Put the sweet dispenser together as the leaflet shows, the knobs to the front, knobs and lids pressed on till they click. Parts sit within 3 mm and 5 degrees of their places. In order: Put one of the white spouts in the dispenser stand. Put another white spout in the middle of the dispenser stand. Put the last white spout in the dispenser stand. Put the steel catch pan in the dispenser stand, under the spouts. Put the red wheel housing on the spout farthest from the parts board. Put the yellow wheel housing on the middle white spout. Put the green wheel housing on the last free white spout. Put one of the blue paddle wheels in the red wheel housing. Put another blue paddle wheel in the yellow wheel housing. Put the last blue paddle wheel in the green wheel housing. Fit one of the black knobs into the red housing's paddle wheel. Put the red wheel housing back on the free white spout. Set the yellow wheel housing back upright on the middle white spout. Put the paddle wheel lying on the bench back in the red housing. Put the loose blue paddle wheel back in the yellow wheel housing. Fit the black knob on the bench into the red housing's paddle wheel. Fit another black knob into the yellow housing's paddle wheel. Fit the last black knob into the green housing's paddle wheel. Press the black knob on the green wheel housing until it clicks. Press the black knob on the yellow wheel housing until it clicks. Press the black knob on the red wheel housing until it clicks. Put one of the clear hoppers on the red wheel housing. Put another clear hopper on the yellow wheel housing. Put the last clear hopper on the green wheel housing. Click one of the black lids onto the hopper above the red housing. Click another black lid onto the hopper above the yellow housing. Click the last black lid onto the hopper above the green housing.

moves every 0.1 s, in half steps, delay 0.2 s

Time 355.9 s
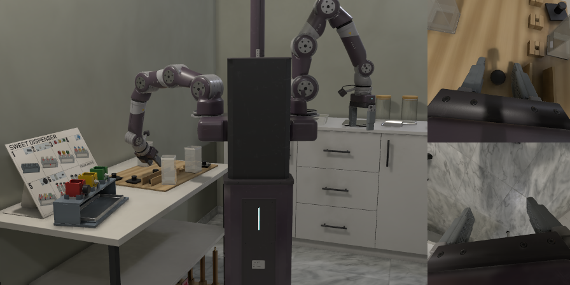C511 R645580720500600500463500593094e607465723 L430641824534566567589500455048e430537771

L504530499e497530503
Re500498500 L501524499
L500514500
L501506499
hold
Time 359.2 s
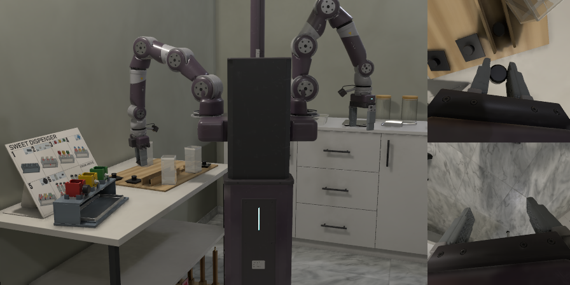C511 R645580720500600500463500593094e607465723 L421625762501600507552505415031e432498752

Re500498500 L490484427477526519500e508488482
L490486427477526519500
L489484426477526519500
L489482426477526519500
L487482427477526519500
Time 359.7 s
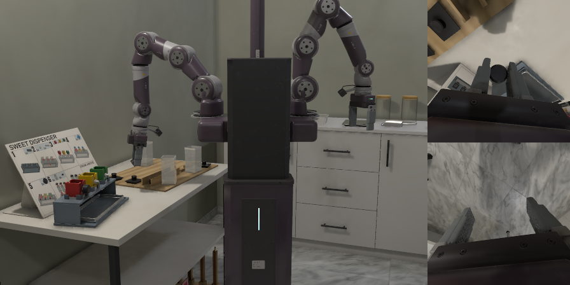C511 R645580720500600500463500593094e607465723 L417621744484598490531495405031e434495746

L487482427478526518500
L486482426478526518500
L486480423478526520500
L486478420478526520500
L485476419478526520500
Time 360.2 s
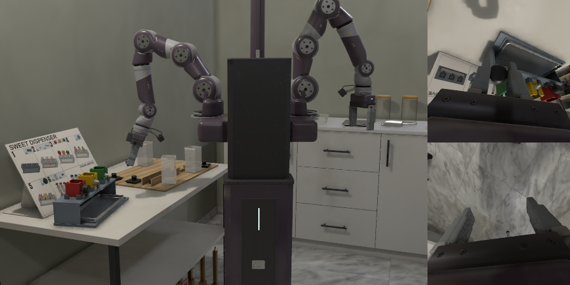C511 R645580720500600500463500593094e607465723 L414617724465591479509481402031e434495735

L483476414478526520500
L482476410478524520500
L482474402479524522500
L481476397479524522500
L477494401482520522500
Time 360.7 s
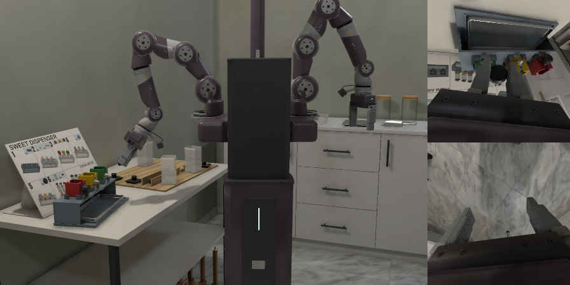C511 R645580720500600500463500593094e607465723 L409611702444579474491464407031e435497713

L472520414485516519500
L470554444490510512500
L470576476493506507500
L476572498
L484554504
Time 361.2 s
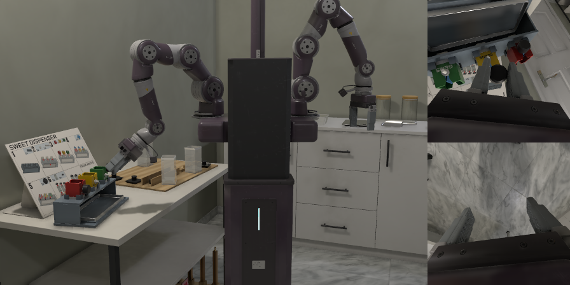C511 R645580720500600500463500593094e607465723 L402616681429566475485451414031e435512691

L494528505
L500508503
hold
hold
L498498507
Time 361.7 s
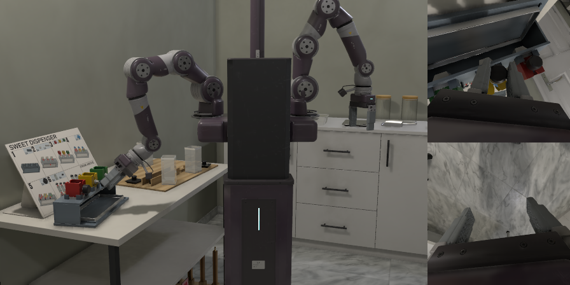C511 R645580720500600500463500593094e607465723 L399626682428565475484450415031e433520691

L497496511
L492496512
L488498508
L488498505
L490498504
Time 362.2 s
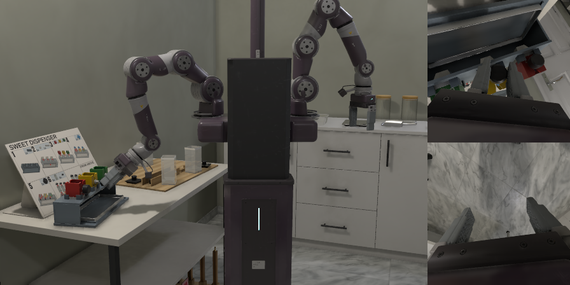C511 R645580720500600500463500593094e607465723 L398626683428565475484450415031e431520694

hold
hold
hold
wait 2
L500498500501502501500
hold
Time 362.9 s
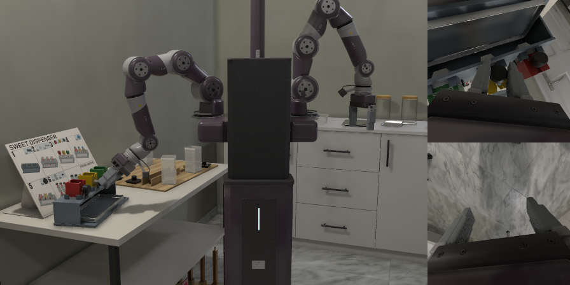C511 R645580720500600500463500593094e607465723 L396626683428565475484450415031e431520695

L499498501
L497498503
L496498504
L494498505
L493498504
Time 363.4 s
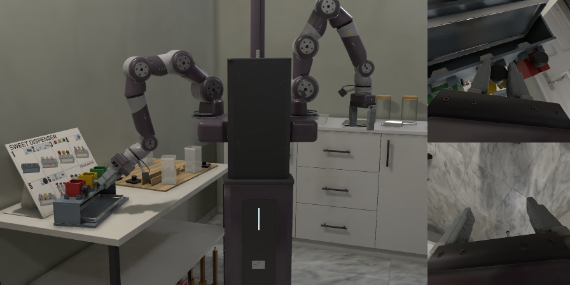C511 R645580720500600500463500593094e607465723 L395626683428565476484450415031e431520694

hold
hold
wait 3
L503498503
hold
hold
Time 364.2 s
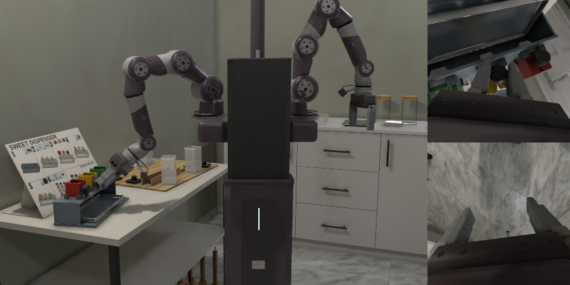C511 R645580720500600500463500593094e607465723 L394626684428565476484450415031e431519695

hold
L497498503
L493498504
L493498504
L493498504
hold
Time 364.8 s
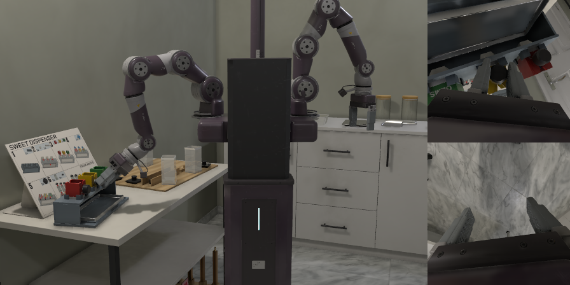C511 R645580720500600500463500593094e607465723 L393626684428565476484450415031e430519695

hold
hold
L501498501499500501515
hold
hold
